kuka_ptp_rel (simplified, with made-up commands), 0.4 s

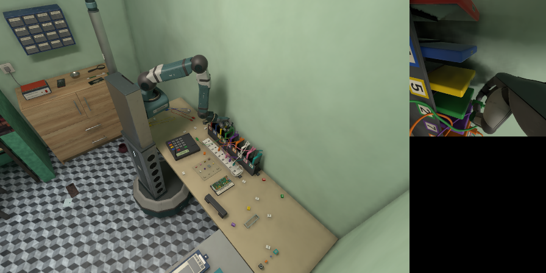R joints 48 62 121 -67 -62, 402 -417 175, 1 -80 -60, 99 -6 9, 1, tips 16 36 107, 19 59 108, 6 45 63. Torso joints 806. Base. Camera -488 -1052 1249, 49 49 -73, 72 -70 1

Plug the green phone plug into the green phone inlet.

PTP_REL {A1 0.00, A2 0.26, A3 -0.09, A4 -0.16, A5 0.00}
GRIP(0.0)
